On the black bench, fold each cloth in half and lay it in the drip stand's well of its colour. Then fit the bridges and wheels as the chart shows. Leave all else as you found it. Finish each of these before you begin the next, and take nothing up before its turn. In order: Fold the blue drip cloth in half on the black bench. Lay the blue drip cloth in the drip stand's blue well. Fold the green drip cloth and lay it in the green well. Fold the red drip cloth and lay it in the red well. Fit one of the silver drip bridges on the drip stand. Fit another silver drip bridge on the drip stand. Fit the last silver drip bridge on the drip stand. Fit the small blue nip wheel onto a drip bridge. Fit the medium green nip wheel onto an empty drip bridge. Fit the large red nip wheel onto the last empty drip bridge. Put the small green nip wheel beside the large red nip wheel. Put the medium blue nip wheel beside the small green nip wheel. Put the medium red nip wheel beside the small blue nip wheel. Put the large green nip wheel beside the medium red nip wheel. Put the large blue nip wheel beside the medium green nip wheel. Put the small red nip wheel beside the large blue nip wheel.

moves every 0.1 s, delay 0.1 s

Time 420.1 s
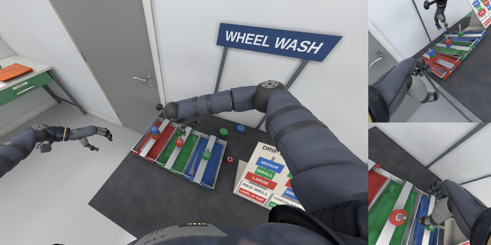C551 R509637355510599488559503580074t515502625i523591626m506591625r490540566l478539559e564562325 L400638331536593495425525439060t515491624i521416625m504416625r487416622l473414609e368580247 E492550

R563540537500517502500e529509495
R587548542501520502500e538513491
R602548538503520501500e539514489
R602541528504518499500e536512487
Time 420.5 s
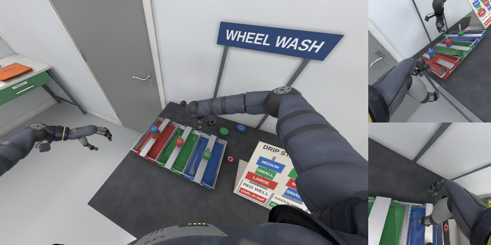C551 R543655371505599487579504561074t515502625i523591626m506591625r490540566l478539559e578566321 L400637331535593494425525439060t515491624i521416625m504416625r487416622l473414609e368579246 E492550

R582528516504513498500e527509489
R548514507503507498500e516504493
R517505502
hold
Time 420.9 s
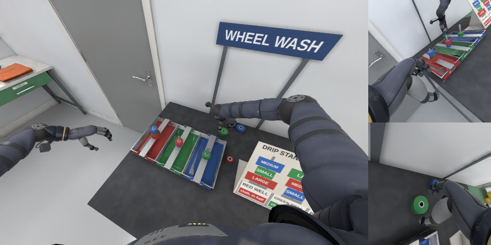C551 R567663376505599490586500550074t515502625i523591626m506591625r490540566l478539559e586568319 L400637331535593495425525439060t515491624i521416625m504416625r487416622l473414609e367579246 E492550

hold
hold
hold
R500501500
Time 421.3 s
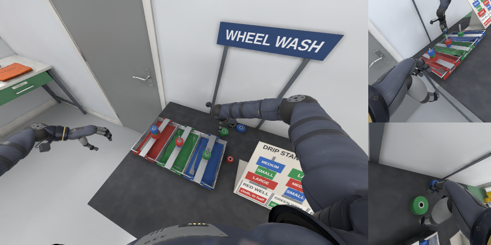C551 R567663376506599491586500551074t515502625i523591626m506591625r490540566l478539559e586568319 L400637331535593494425525439060t515491624i521416625m504416625r487416622l473414609e368579246 E492550

R499503500
R499505500
R499505500
R500505500
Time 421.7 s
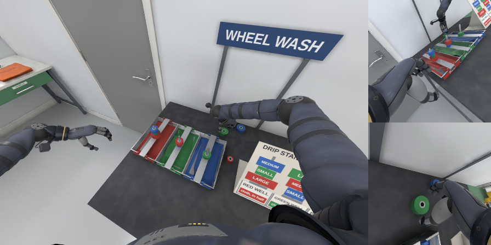C551 R566665376506599491586500551074t515502625i523591626m506591625r490540566l478539559e585569319 L400637331535593494425525439060t515491624i521416625m504416625r487416622l473414609e368579246 E492550

R500506500
R500506500
R500505500
R500505500501500501500
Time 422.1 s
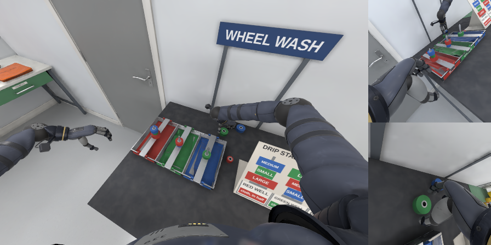C551 R566668376506599491586500551074t515502625i523591626m506591625r490540566l478539559e584571319 L400637331535593495425525439060t515491624i521416625m504416625r487416622l473414609e368579246 E492550

R500505500
R501506500
R500506500
R500506499
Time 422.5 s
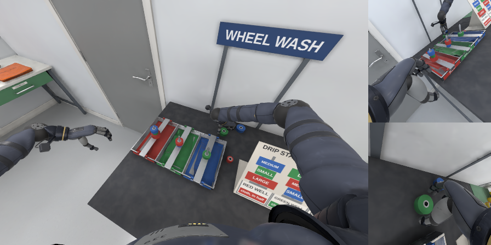C551 R566670376505600491586500551074t515502625i523591626m506591625r490540566l478539559e583573318 L400637331535593495425525439060t515491624i521416625m504416625r487416622l473414609e368579246 E492550

R500505500
R500505500
R500505500
R500506500
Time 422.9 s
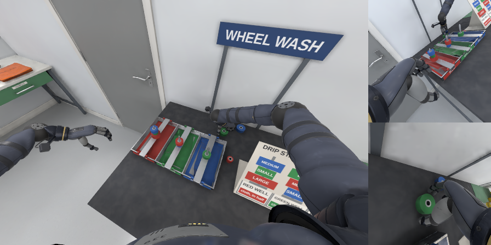C551 R566673376505600491586500551074t515502625i523591626m506591625r490540566l478539559e583575318 L400637331535593494425525439060t515491624i521416625m504416625r487416622l473414609e368579246 E492550

R500505500
R500503500
R500501500
hold
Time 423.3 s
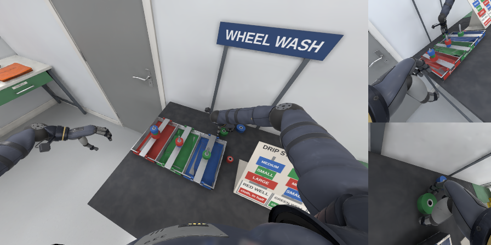C551 R566674376505600491586500551074t515502625i523591626m506591625r490540566l478539559e582576318 L400637331535593495425525439060t515491624i521416625m504416625r487416622l473414609e368579246 E492550

hold
Rt500504500i500497500m500495501
Rm500495501
Rm500495500
Rt500504500i500497500m501495500
Rt500504500m501495500
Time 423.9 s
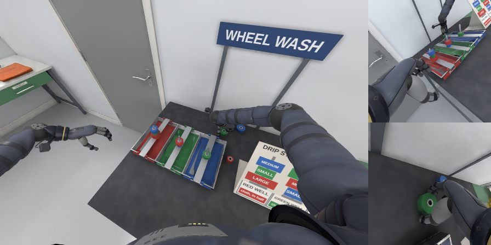C551 R566674376505600491586500551067t515505625i523589626m506586626r490540566l478539559e582576318 L400637331535593494425525439060t515491624i521416625m504416625r487416622l473414609e368579246 E492550

Ri500497500m500495500
Rt500504500i500497500m500499500
Rt500504500i500497500
Rt500504500i500497500
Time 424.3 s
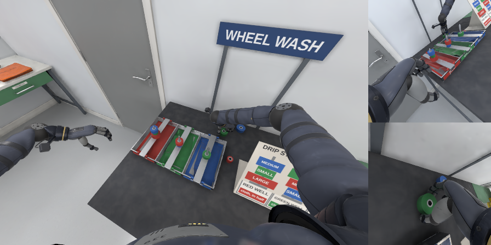C551 R566674376505600491586500551057t515511625i523584626m506582626r490540566l478539559e582576318 L400637331535593494425525439060t515491624i521416625m504416625r487416622l473414609e368579246 E492550

Rt500504500i500496500
Rt500504500
Rt500504500i500496500
Rt500502499i500499499m500498499
Rt500507499i500497499m500495499r500501498l500501499
Rt500512498i500495499m500493498r500500497l501500497
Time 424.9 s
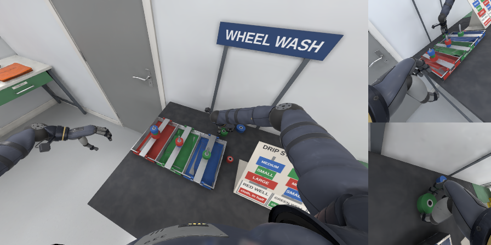C551 R566674376505600491586500551053t515513624i524582625m506582625r490540566l478539559e582576318 L400637331535593494425525439060t515491624i521416625m504416625r487416622l473414609e368579246 E492550

Rt501513499i500494500m500494499l501501497
Rt501514499i499493500m500493499r500500497
Rr500500497l501501497
Rm500492499
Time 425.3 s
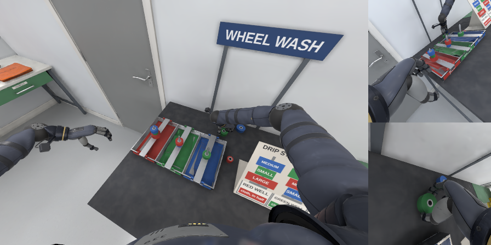C551 R566674376505600491586500551051t515515624i524581625m507581625r490540562l479540556e582576318 L400637331535593494425525439060t515491624i521416625m504416625r487416622l473414609e368579246 E492550

Rr500500497
Rr500500497l500500498
hold
hold
R500493500r500501498l500501498
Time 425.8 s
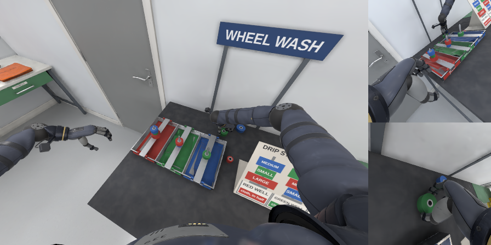C551 R566674376505600491586500551051t515515625i523581625m507581625r490540558l479540553e582576318 L400637331535593494425525439060t515491624i521416625m504416625r487416622l473414609e368579246 E492550

R500484500
R501475500e509481502
R500470499m500493499r499501499l500501499
R495470498500499499500
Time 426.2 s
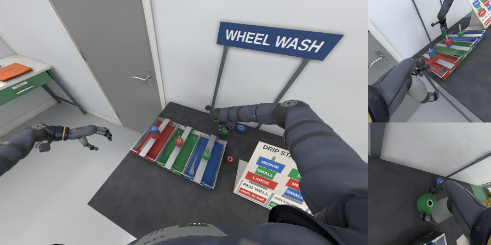C551 R566666376505600492586500551051t515514625i523581625m507581625r491541557l479541551e586569318 L400637331535593494425525439060t515491624i521416625m504416625r487416622l473414609e368579246 E492550

R490473496499497499500
R483475493499495500500r500502499
R476476491500495500500
R471479490500495500500e494488504
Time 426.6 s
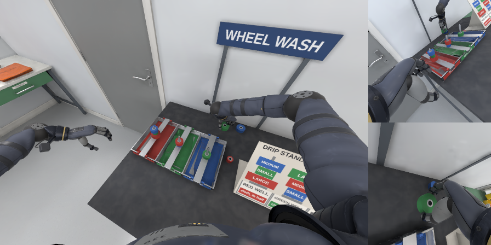C551 R561654374506599491583500555051t515514625i523581625m507581626r490542556l478542551e588562319 L400637331535593494425525439060t515491624i521416625m504416625r487416622l473414609e368579246 E492550

R470482489499495500500e491488505
R471484489499495500500e490490505
R472486489500495500500e491492504
R472486489500494500500e491493504
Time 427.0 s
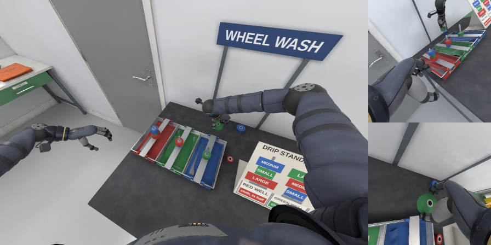C551 R548647369507599492579500561051t515514625i523581625m507581626r490543555l478542551e584558321 L400638331535593494425525439060t515491624i521416625m504416625r487416622l473414609e368579246 E492550

R473488488499494500500e490495504
R471488489500494500500e486496505
R470488489500494500500e485494505
R470490487500494500500e484494505
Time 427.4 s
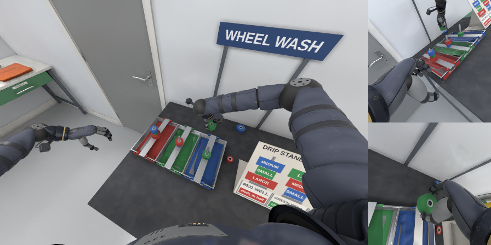C551 R535642365508599493573500568051t515514625i523581625m507581626r490543555l478542551e578556323 L400637331535593495425525439060t515491624i521416625m504416625r487416622l473414609e368579246 E492550

R470491487500495500500
R470492488500495500500
R470493488499494500500
R470495487499494500500
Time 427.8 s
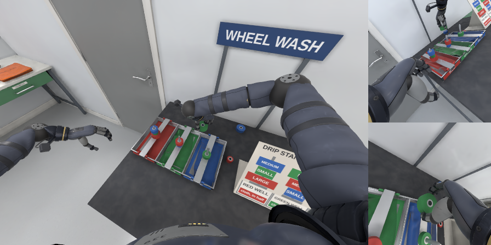C551 R522638359508599493567499574051t515514625i523581625m507581626r490543555l478542551e570555325 L400637331535593494425525439060t515491624i521416625m504416625r487416622l473414609e368579246 E492550

R470497487500494500500
R469498487500495501500e476500503
R469498487500495501500
R469498487500495500500
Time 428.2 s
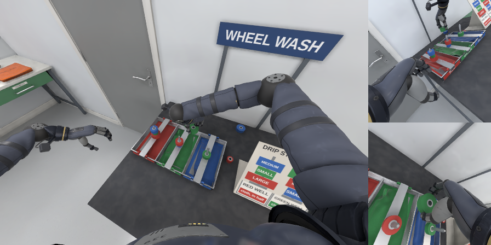C551 R509637353508599493561500580051t515514625i523581625m507581626r490543555l478542551e561555326 L400637331535593495425525439060t515491624i521416625m504416625r487416622l473414609e368579246 E492550

R470499487500495500500
R474500489500496500500
R479502491500497500500
R485504493500498501500e486503499
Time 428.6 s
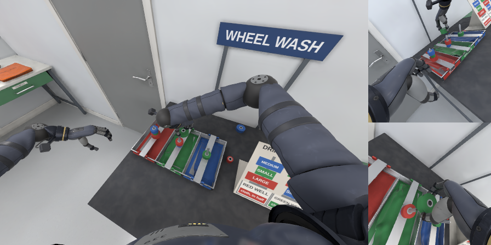C551 R496636348509599494555500583051t515514625i523581625m507581626r490543555l478542551e551557326 L400637331535593494425525439060t515491624i521416625m504416625r487416622l473414609e368579246 E492550

R491506495e490503499
R496505498e495502500
R499502499
hold
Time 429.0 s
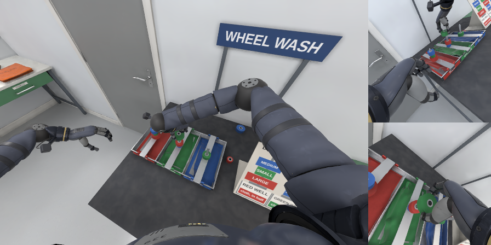C551 R493638347509599494554500584051t515514625i523581625m507581626r490543555l478542551e549557326 L400637331535593494425525439060t515491624i521416625m504416625r487416622l473414609e368579246 E492550

hold
hold
R501501499
hold
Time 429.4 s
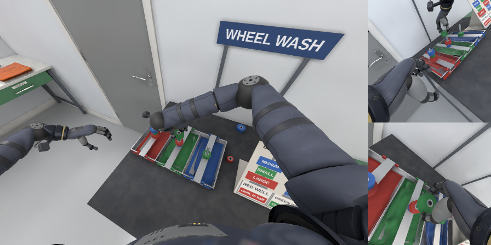C551 R493638347508599494554500584051t515514625i523581625m507581626r490543555l478542551e549557326 L400636331535593495425525439060t515491624i521416625m504416625r487416622l473414609e368579246 E492550

R501502499
R501503500
R500503500501500500500
R500503500
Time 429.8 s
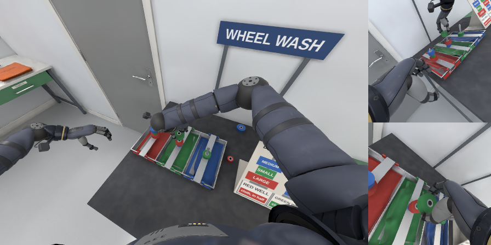C551 R493639347508599495554500584051t515514625i523581625m507581626r490543555l478542551e549558326 L400636331535593494425525439060t515491624i521416625m504416625r487416622l473414609e368579246 E492550

R500503499
R500504500
R500504500t500513498i500493499
R501504500
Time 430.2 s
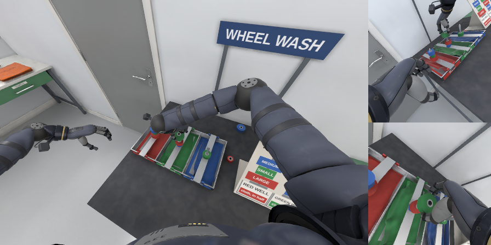C551 R493641347508600495554500584051t515514625i523581625m507581626r490543555l478542551e548559326 L400636331535593494425525439060t515491624i521416625m504416625r487416622l473414609e368579246 E492550

R501504500
R500504500
R500504500
R500504500
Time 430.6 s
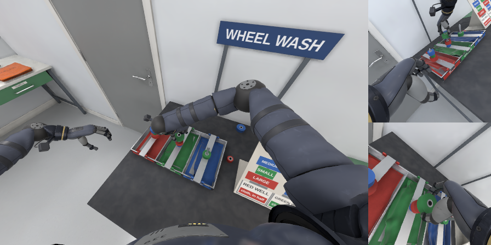C551 R493643347508600495554500584051t515514624i524580625m507581626r490543555l478542551e548560325 L400636331535593494425525439060t515491624i521416625m504416625r487416622l473414609e368579246 E492550

R500505500
R500505499
R500505499
R500505500
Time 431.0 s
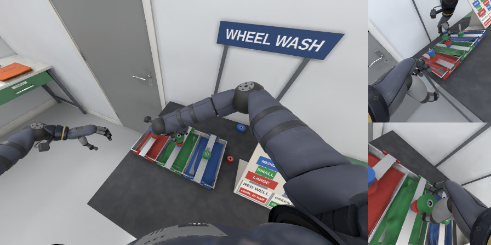C551 R493645346508600495554500584051t515514624i524580625m507581626r490543555l478542551e548562325 L400636331535593494425525439060t515491624i521416625m504416625r487416622l473414609e368579246 E492550

R500505500
R500504500
R501504500
R501504500
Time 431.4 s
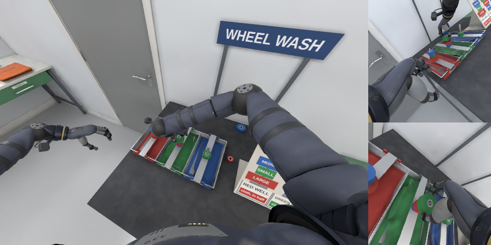C551 R493647347508600495554500584051t515514624i524580625m507581625r490543555l478542551e547563325 L400636331535593494425525439060t515491624i521416625m504416625r487416622l473414609e368579246 E492550

R500505500
R500505500
R500505499
R500504499
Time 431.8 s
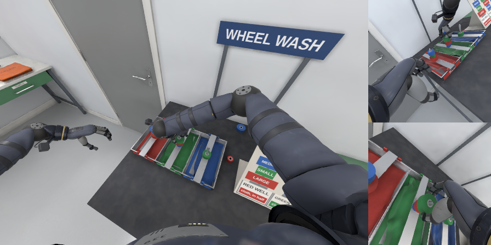C551 R493649346508600495554500584051t515514624i524580625m507581626r490543555l478542551e547565325 L400636331535593495425525439060t515491624i521416625m504416625r487416622l473414609e368579246 E492550

R500502500
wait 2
Rt501511499i499496500m500495499
Rt500504500i500499500m500498500
Rt500499500i500501500m500501500
Rt500498500i500502500m500502500
Rt500497500i500503500m500503500
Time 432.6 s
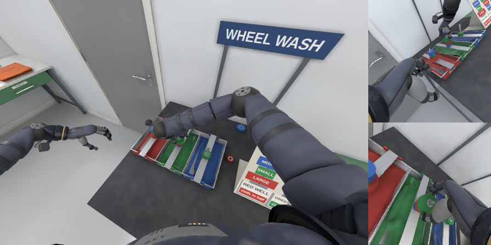C551 R493650347508600495554500584054t515512624i524582625m507582626r490543555l478542551e547565325 L400636331535593495425525439060t515491624i521416625m504416625r487416622l473414609e368579246 E492550

Rt500496500i500504500m500504500
Rt500490500i500509500m500509500r500498504l500498504
Rr500499503l500499503
Rr500498507l501498506
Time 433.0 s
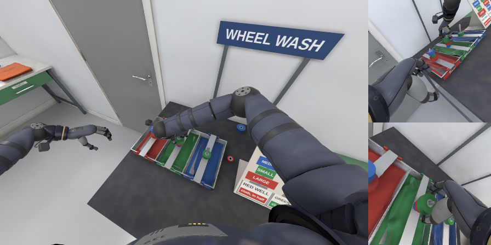C551 R493650347508600495554500584071t515504625i524590625m507590626r490542558l478540553e547565325 L400636331535593494425525439060t515491624i521416625m504416625r487416622l473414609e368579246 E492550

Rr500499504l500499503
hold
Rr500500502l500500502
Rr500500502
R500494500e500494500
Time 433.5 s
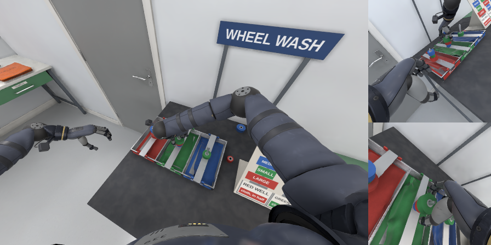C551 R493650347508600495554500584075t515502624i524591625m507592626r490541563l478539557e547565325 L400636331535593495425525439060t515491624i521416625m504416625r487416622l473414609e368579246 E492550

R500487500r500500502l501500502e501490501
R500481500r500500502e503487502
R501479499e505488502
R501479500e504486502
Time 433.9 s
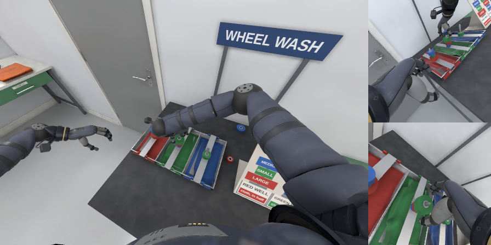C551 R493644347508600495554500584075t515502624i524591625m507592626r490541566l479539559e548561325 L400638331535593494425525439060t515491624i521416625m504416625r487416622l473414609e368579246 E492550

R501483500500501500500
R504486502500502501500
R508489504500502501500
R515492507500503501500
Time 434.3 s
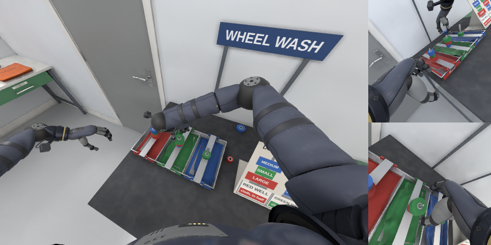C551 R495637347507600495556500583075t515502624i524591625m507592626r490541566l479539559e551557326 L400637331536593494425525439060t515491624i521416625m504416625r487416622l473414609e368579246 E492550

R520493509500503501500
R521494510501502501500
R520496510501502501500
R516499508
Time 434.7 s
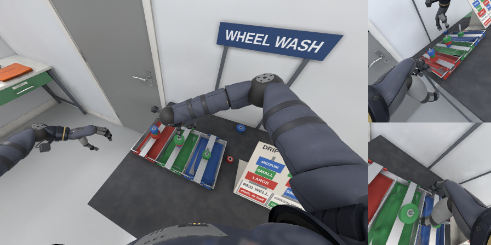C551 R503635352506600496559500581075t515502624i524591625m507592626r490541566l479539559e559555326 L400637331535593495425525439060t515491624i521416625m504416625r487416622l473414609e368579246 E492550

R511500505500501500500
R506500502500501500500
R502499501
hold
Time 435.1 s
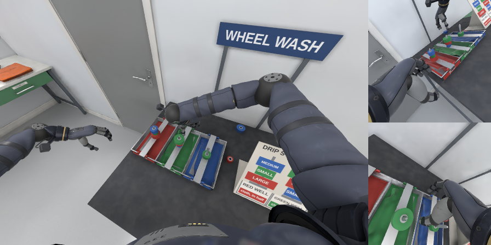C551 R506635353505600496560500580075t515502624i524591625m507592626r490541566l479539559e562555326 L400637331535593494425525439060t515491624i521416625m504416625r487416622l473414609e368579246 E492550

hold
R501500500
R505503504500502501500
R515509514500507502500e508504499
R531518528500513504500e519509497
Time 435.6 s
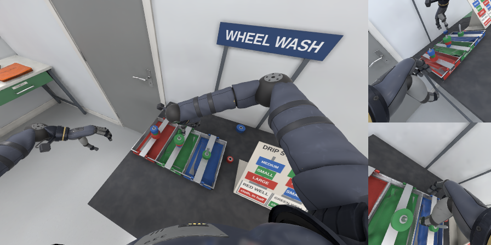C551 R508635355504600496562501578075t515502624i524591625m507592626r490541566l479539559e564556326 L400637331535593495425525439060t515491624i521416625m504416625r487416622l473414609e368579246 E492550

R551527540500519506500e530516494
R573533546502523506500e537519491
R594537546504526505500e540520488
R610537539505527503500e542520484
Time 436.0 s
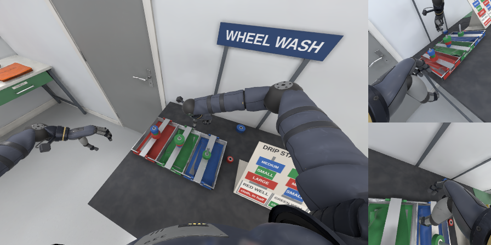C551 R533648372495600497582506556075t515502624i524591625m507592626r490541566l479539559e579563322 L400637331536593494425525439060t515491624i521416625m504416625r487416622l473414609e368579246 E492550

R618533528506526501500e542519481
R614527516506523499500e537515480
R599519506506518497500e529511483
R572511500505513496500
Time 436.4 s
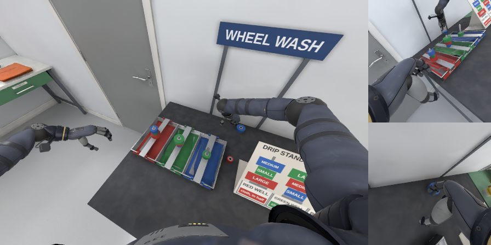C551 R582661383495600507597503523075t515502624i524591625m507592626r490541566l479539559e595570314 L400637331535593494425525439060t515491624i521416625m504416625r487416622l473414609e367579246 E492550

R540505498503507498500
R513501499501502499500
R501499500
hold
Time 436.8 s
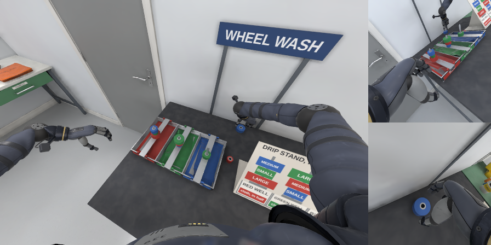C551 R597663383498599510599500514075t515502624i524592625m507592626r490541566l479539559e598571312 L400637331535593495425525439060t515491624i521416625m504416625r487416622l473414609e368579246 E492550

hold
R500501500
R499502500
R499503500
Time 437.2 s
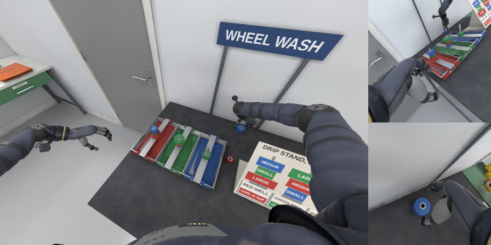C551 R597663383498599510599500515075t515502624i524592625m507592626r490541566l479539559e598571312 L400637331535593495425525439060t515491624i521416625m504416625r487416622l473414609e368579246 E492550

R500504500
R500506500
R500506500
R500505500
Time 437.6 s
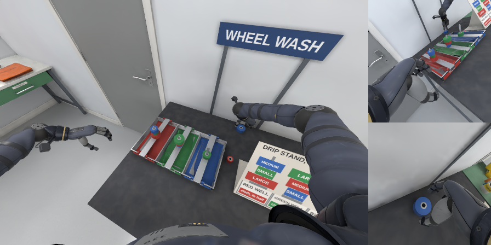C551 R597666383498599510599500515075t515502624i524592625m507592626r490541566l479539559e597573312 L400637331535593495425525439060t515491624i521416625m504416625r487416622l473414609e368579246 E492550

R500505500
R500506500
R500506500
R500505500
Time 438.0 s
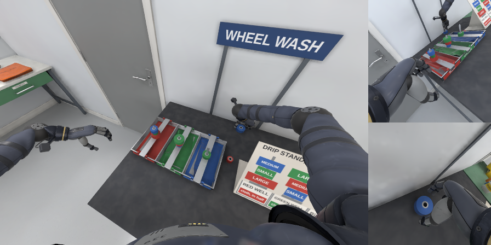C551 R597668383499599510599500515075t515502624i524592625m507592626r490541566l479539559e595575312 L400637331535593495425525439060t515491624i521416625m504416625r487416622l473414609e368579246 E492550

R500505500
R500505500
R500506500
R500506500
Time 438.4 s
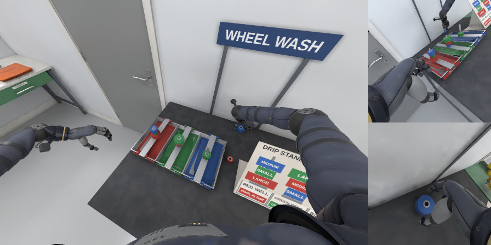C551 R597670383498599510599500515075t515502624i524592625m507592626r490541566l479539559e594576312 L400637331535593495425525439060t515491624i521416625m504416625r487416622l473414609e368579246 E492550

R500506500
R500505500
R500505500
R500504500
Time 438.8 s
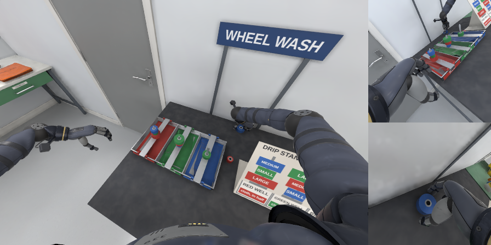C551 R597673383498599510599500515075t515502624i524592625m507592626r490541566l479539559e593578312 L400637331535593494425525439060t515491624i521416625m504416625r487416622l473414609e368579246 E492550

R500504500
hold
hold
hold
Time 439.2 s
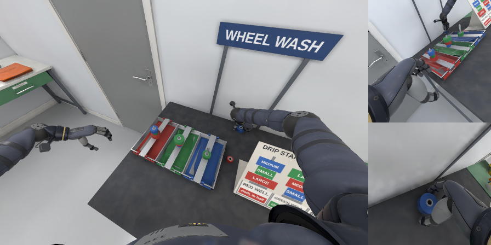C551 R597674383498599510599500515075t515502624i524592625m507592626r490541566l479539559e592579312 L400637331535593494425525439060t515491624i521416625m504416625r487416622l473414609e368579246 E492550

Rt500505500i500495500m500495500
hold
Ri500495500
Rt500504500i500495500m500495500
Rt500504500i500495500m500495500
